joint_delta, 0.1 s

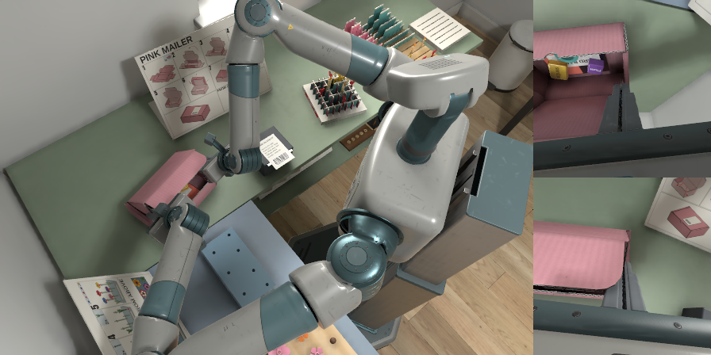R joints 111 -5 -129 119 -121 76 147, 570 24 121, 65 -13 -75, -22 -97 -3, 2. L joints 79 56 -95 132 -145 69 79, 611 230 122, 65 -13 -75, 15 99 -3, 2. Torso joints 684. Base. Camera 162 520 1185, 17 -44 -88, -91 -41 3

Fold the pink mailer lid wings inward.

R467482496507457566539498 L461512496517410489533498 B500500500
